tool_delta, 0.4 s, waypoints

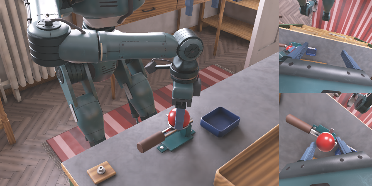R 109 494 608, 0 100 0, 13 0 99, 68. L 198 295 898, 0 100 0, 79 0 62, 110. Base. Camera 586, 0 57 82, 100 0 0

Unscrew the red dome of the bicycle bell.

R500500500500500598498 L500500500 B500500500
